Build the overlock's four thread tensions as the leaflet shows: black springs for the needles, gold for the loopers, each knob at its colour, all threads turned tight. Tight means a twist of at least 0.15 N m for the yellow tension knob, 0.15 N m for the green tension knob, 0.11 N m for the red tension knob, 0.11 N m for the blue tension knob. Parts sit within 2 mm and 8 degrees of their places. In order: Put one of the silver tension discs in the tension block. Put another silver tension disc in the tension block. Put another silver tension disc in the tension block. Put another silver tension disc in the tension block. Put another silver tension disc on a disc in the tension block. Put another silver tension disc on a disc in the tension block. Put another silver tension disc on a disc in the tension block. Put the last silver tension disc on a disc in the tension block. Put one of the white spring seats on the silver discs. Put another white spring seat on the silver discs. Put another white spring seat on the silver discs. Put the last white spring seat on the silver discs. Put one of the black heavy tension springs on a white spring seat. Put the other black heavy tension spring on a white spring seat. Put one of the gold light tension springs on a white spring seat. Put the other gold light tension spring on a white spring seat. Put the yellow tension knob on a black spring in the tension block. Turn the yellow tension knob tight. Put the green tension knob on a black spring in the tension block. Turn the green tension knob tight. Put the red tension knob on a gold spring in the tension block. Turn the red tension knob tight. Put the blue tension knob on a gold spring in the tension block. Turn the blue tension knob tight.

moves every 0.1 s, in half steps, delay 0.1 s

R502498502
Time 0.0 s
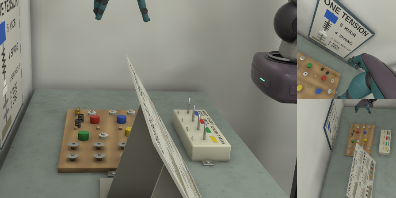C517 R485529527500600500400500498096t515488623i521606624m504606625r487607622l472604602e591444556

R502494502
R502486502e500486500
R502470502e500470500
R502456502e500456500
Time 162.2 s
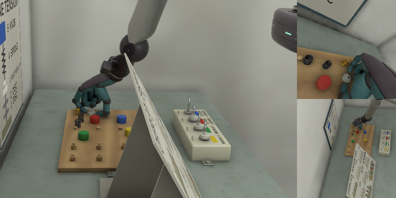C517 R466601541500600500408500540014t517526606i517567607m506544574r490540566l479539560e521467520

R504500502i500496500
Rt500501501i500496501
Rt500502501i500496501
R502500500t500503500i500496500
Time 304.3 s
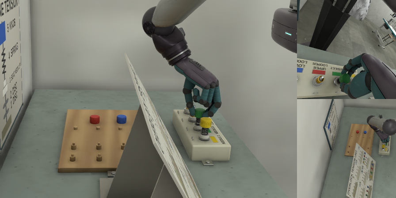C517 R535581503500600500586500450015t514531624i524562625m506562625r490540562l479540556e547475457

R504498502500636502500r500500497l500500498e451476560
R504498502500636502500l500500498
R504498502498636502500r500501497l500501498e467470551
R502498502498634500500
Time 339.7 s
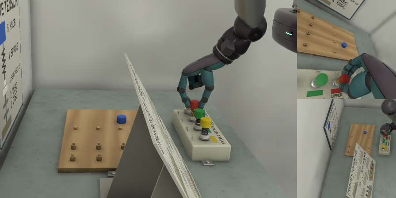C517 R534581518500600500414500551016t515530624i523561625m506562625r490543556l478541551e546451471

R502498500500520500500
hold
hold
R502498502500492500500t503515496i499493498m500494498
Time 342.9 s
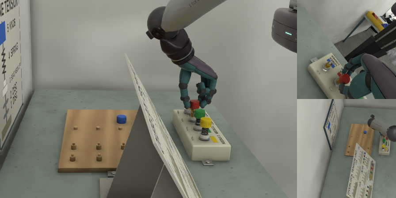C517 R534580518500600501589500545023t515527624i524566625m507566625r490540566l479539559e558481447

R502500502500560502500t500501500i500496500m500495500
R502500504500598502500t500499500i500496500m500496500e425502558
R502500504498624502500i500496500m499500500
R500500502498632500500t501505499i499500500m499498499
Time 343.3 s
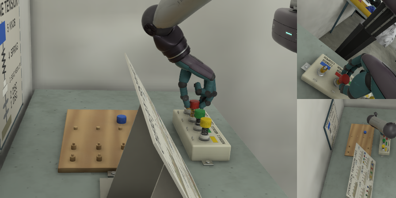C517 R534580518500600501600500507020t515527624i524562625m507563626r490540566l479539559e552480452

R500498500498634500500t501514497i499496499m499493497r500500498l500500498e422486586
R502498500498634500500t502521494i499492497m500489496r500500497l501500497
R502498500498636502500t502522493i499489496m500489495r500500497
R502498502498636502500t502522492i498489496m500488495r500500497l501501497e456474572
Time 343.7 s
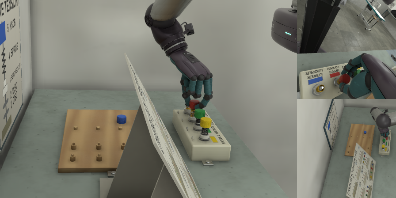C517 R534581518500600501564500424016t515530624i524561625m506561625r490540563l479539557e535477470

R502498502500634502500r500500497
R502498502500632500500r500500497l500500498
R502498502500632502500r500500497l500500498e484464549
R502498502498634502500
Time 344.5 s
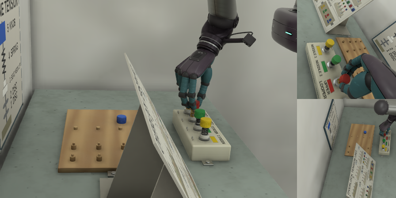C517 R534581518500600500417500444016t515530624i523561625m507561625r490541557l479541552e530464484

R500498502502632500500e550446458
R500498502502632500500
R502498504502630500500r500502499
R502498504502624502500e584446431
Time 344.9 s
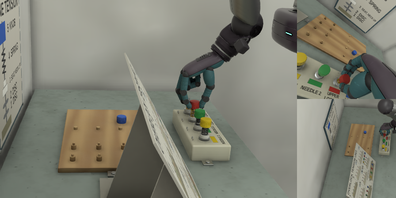C517 R534581518500600500402500522016t515530624i523561625m507561625r490542556l478542551e540454477

R504498500500590500500
R504498500500548500500
hold
hold
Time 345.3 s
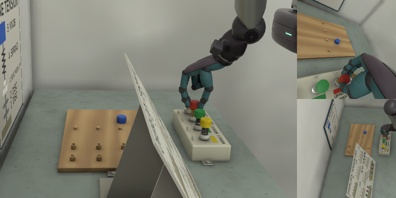C517 R534581518500600500419500559016t515530624i523561625m507561625r490543556l478542551e548450470

hold
R502498502500490500500t502519494i499491497m499490495
R502498502500476500500t501508498i500496499m499496498
R500498504502440500500t500499500i500501500m500501500e459524529
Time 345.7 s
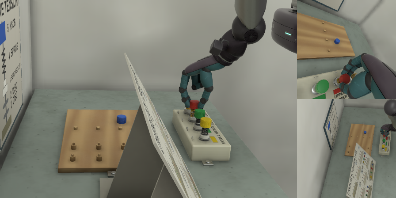C517 R534581518500600500418500557016t515530624i524561625m506562625r490543556l478542551e548450470

R500498504502404500500t499497500i499503500m501503500
R500500502500378500500t499496500i499504500m501504500e425556558
R502500498498368500500i500503500
R504500496496364500500t500499500e439562551
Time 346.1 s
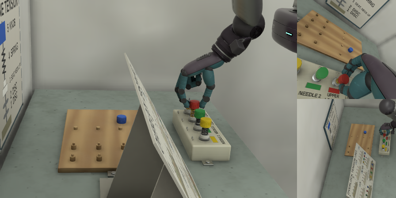C517 R533581519500600502400500504024t515526624i523565625m507565625r490543556l478542551e539455477

R506500499496362500500t500501500m500503500r500498502l500499501
R506500501498362498500t500501500
R506498503498362498500i500501500r500499504l500500503e482552502
R504498504498362498500m499500500r500499503l501499503
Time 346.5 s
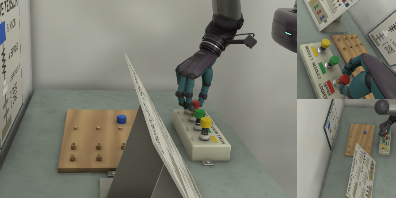C517 R534581518500600501437501422026t515526624i524566625m507568625r490541558l478541553e530467483

R506498505498362498500l500499502
R504498504498362500500r500500502l500500502e505542464
R504498504498362500500r500500502l500500502
R502498502500362498500r500500502
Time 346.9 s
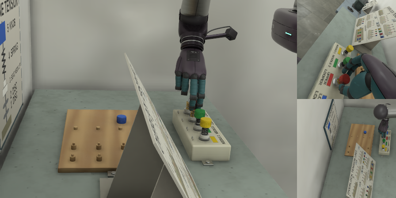C517 R534581518499600500517501401026t515526624i524567625m506568625r490541562l478540556e531474477

R502500502500364498500r500500502l500500502e536534431
R502500502500364498500r500500502
R502500502500366498500r500500502l501500502
R502498502500366498500r500500502e570522414
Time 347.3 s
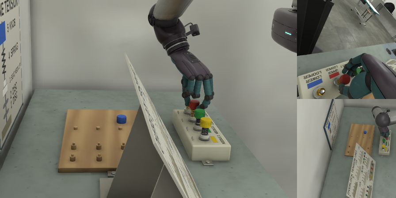C517 R534581518500600500585500447026t515526624i524567625m506568625r490541564l478540558e538479465

R502498502500366500500
R502498502500366500500r500500501l500499501
R502498500502372500500
R502498502502408498500
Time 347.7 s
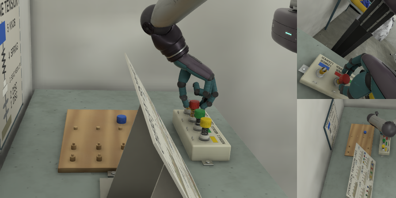C517 R534581518500600500597501526026t515526624i524567625m506568625r490541566l478539559e553481450

R502498500502452498500
hold
R500500502
hold
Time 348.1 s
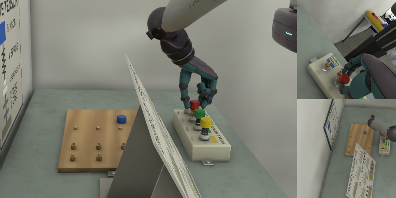C517 R534581518500600501589499546026t515526624i524567625m506568625r490541566l478539560e559481447

Rt500504500i500496500m500495500
R502500502500508502500e498506500
R502500502500518502500t500504500i500496500m500495500
R502500504500556502500t500499500m500495500
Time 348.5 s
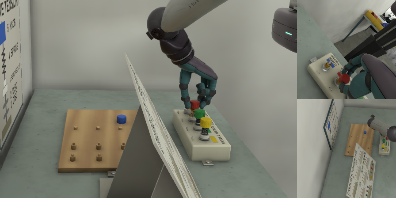C517 R534581518500600501590500544020t515529624i524564625m506564625r490541566l478539560e559481447

R502500504498594500500t501506498i499497499m500497498l501500499
R502500504498622500500t502516496i499493498m500494497r500500497l501500497
R502498502498632500500t503524492i499491497m500491495e413492583
R502498502500634500500t504521493r500500497l501500497
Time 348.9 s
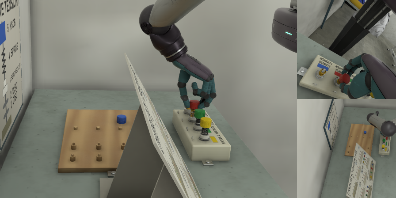C517 R534581518500600501598500478016t514531624i524562625m506562625r490540563l479539557e544481459

R504498502500636500500t504521493i498489497m499489496r500500497l501500498
R504498502498636502500l500500498e443476581
R504498502498636502500t504521493r500500497l500500498
R504498502498636502500
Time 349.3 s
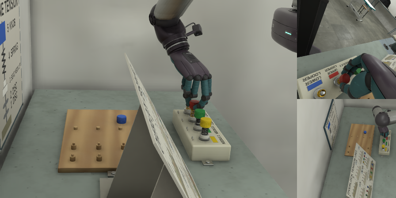C517 R534581518500600501550501413016t514531624i523562625m506561625r490540560l479539554e533477472

R502498502498636500500r500501497l500501498e473468560
R504498502500636500500
R504498502500636502500
R504498500500636502500t504522492m500491496r499501498l500501499e500460528
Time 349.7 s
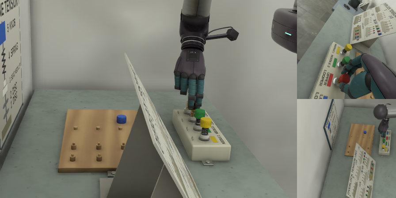C517 R534581518500600500479501402016t514531624i523562625m506561625r490541558l479540553e530473480

R502500500500636502500
R502498500500634500500e518456496
R502498500500634500500
R502498500500634500500e545446462
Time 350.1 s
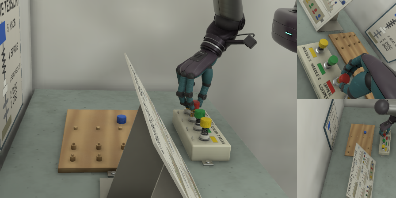C517 R534581519500600500409500459016t515530624i523562625m506560625r490542556l478541552e532463483

R502498502502636502500
R502498502502634502500
R502498502502630502500
R502498498500594500500e571460444
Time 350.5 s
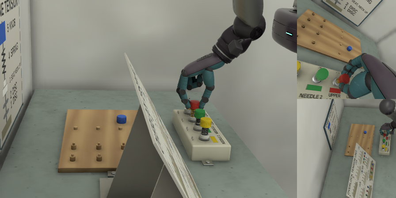C517 R534581519500600501408499539016t516529624i523561625m506559625r490542556l478541552e543453474

R502500498498552500500
R502500498
hold
hold
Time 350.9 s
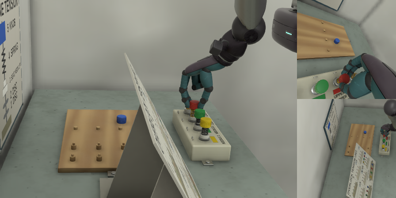C517 R534581519500600500419500559015t515530624i523562625m506560625r490542556l478541552e548450470

R502498500500492500500t503519494i499491497m500493497r500501499l500501499
R500498502500478500500t501508498i500496499m500497499
R500498502502442500500t500499500i500501500m500501500r500499500l500500501
R498500502500406500500t500497500i500503500m500503500r500499501l500499501
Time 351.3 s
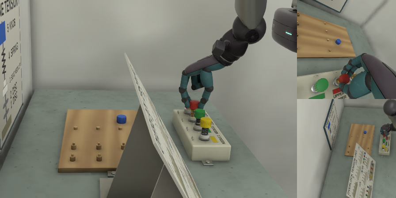C517 R534581519500600501411499547018t515529624i524562626m506561625r490542556l478542551e545451472

R500500500500380500500t500497500i499504500m500504500e427556560
R504500500498370498500
R508500501498366498500e444562547
R508500501496364498500e455558536
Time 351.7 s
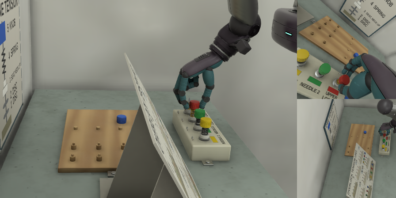C517 R533581518500600502402500482025t516525624i523566626m506564625r490541557l478541552e536458479

R506500503496364498500t499501499e468556519
R506498505498364500500t499501500i501501500m500502500r500500502l501500502
R503498506498366500500r500499506l502498503e489548487
R504498504498364500500l501498503
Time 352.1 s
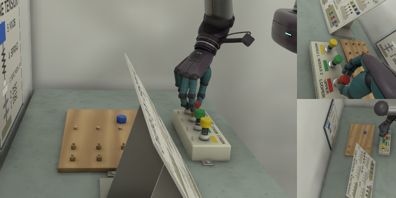C517 R534581518499600501456500410025t515526624i524567626m506566625r490541559l478540554e529469483

R504500504500364498500r500499504l501498503
R502500504500364498500r500500502l500500502e519538447
R502500504500366498500r500500502l500500502
R500500502500366498500r500500502l500500502
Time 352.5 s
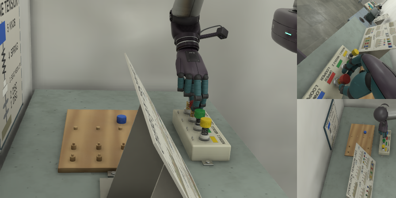C517 R534581518500600500538500407025t515526624i524567626m506567625r490540564l479539557e532476474

R500498502500366500500r500500502e547528424
R500498500500366500500l500500502
R502498500500366500500r500500501
R502500500500366500500
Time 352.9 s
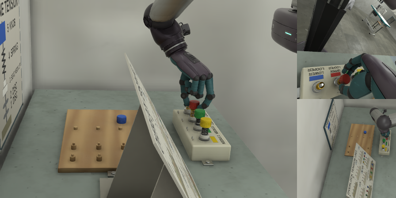C517 R534581518500600500590500456025t515526624i524567626m506567625r490540565l478539559e539480465

R500500502500366500500e594516412
R500500502502372500500
R502500502502408500500
R502500500502452500500
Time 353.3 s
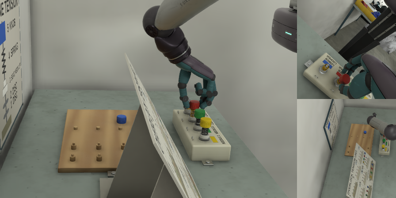C517 R534581518500600500591500540025t515526624i524567626m506567625r490540566l478539559e557482447

R502500502
hold
hold
R502498500500508500500t500505500i500495500m500496500
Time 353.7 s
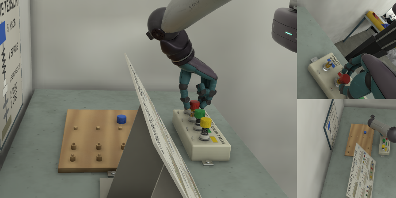C517 R534581518500600500589500546025t515526624i524567626m506567625r490540566l478539559e559483446

R502498500500522500500i500494500m500495500
R502500502500560500500t500505500i500494500m500495500
R502500504500598502500t501503499i499497499m500499499
R502500504498624502500t502512497i499494498m500496498r500500498l501501498e409494576
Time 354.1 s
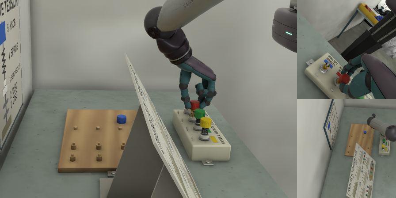C517 R534581518500600501597500526018t514529625i524563626m506562625r490540566l478539559e556482448

R502500502498634500500t504520493i498491496m500493496r500500497
R502498502498636500500t504522492i498489496m499491496r500500497l501501497
R502498502498636500500t505522492i498488496m499490496r500500497
R504498502498636502500r500500497l500500498e445476576
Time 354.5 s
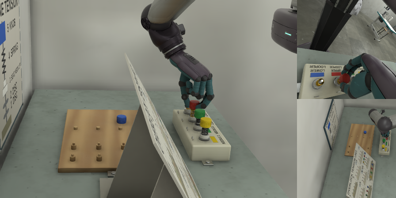C517 R534581518500600501585500448015t513531624i524562625m506562624r490540563l479540557e540481462

R504498502498636502500t505521493m500491497r500500497l500500498
R504498502500636500500r500500497l500500498
R504498502498636500500e473466558
R504498502500636500500r500501497l500501498
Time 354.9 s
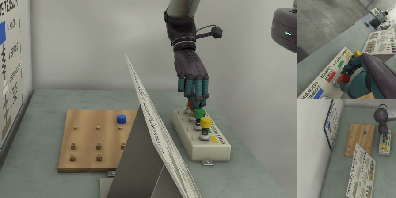C517 R534581518500600501518501402015t514531624i524562625m506561625r490540559l479540554e531476476

R504498500500636502500
R504498500500634502500e500458526
R504498500500634502500t505522492r500501499l500501498
R502498500500634500500e521454494
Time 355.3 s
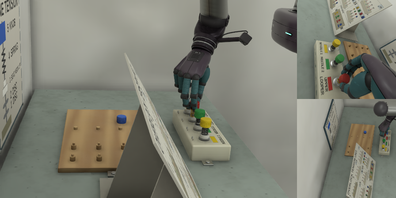C517 R534581518500600500440500420015t514531624i524562625m506561625r490541557l478541552e529469483

R502498500500636500500
R502498500500636502500m500493497r499501499
R502496500502636502500e565438445
R502496502502634502500
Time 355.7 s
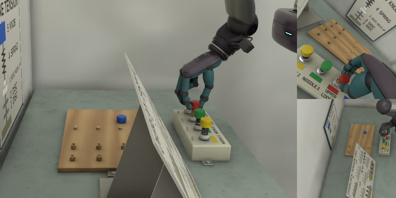C517 R534581519500600500400500501015t515530624i524561625m506560624r490542556l478542551e536458479

R502496500500626500500e589442425
R504498498498590500500
R504498498498548500500
hold
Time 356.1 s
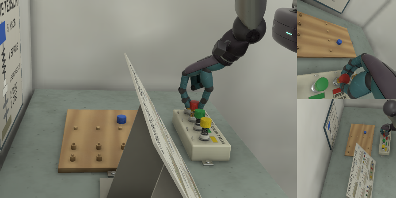C517 R534581519500600500418500557015t514531624i524562625m507561625r490542556l478542551e547451470

hold
hold
R500498500502492500500t504518494i498491497m499494497r500501500
R500498500502478500500t502507498i499497499m500498499
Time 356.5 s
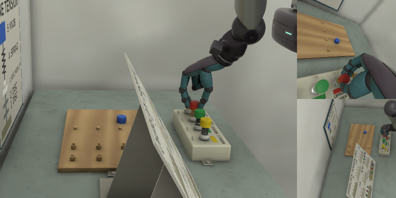C517 R534581519500600500418500557015t514531624i524562625m506561625r490542556l478542551e548451469

R500498502502442500500t500499500i500501500m500501500r500499500
R500498502500406500500t500497500i500503500m501503500r500499500
R500498502498380500500t500497500i500504500m500504500
R504500500496370498500
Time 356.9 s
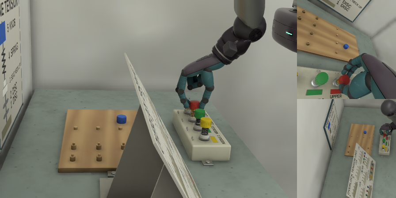C517 R533581518500600502401499513023t515526624i524565625m507564625r490542556l478542551e539456476

R506500501496366498500m500502500e441560553
R508500501498364500500t499501499
R508498503498364500500t499501499e469554515
R508498503498364498500e482552502
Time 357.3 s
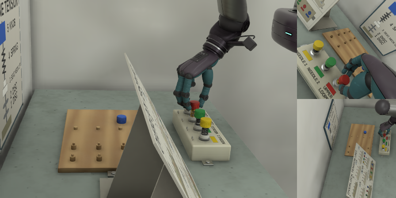C517 R533581518499600501424500435025t514526624i524567625m507565625r490542556l478542551e530466483

R506500505498366498500e489546487
R504500504500364498500
R502500504500364498500t500500501m500501500r500499502l500499502e509542463
R502500504500364498500r500499503l500499503
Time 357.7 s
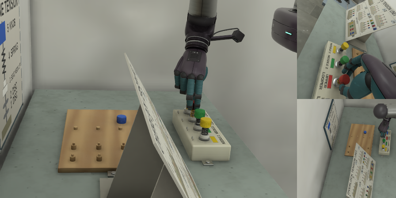C517 R534581518500600501497501400025t514526624i524567625m507566625r490542557l478541551e530473479

R502500504500366498500t501501501m500502501r500499507l501498506e527538438
R502498502500366500500i500501500l501500504
R502498502500366500500l500500502
R502500500500366498500r500500502l500500502e557526421
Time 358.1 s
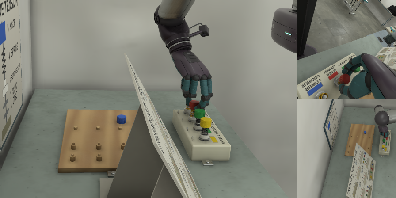C517 R534581518499600500572501430026t515526625i524567625m507567626r490540563l478540556e536479468

R500500502500366498500r500500502
R500500502500366498500r500500502
R500500502500366500500r500500502l501500501e592516416
R502500502500370500500
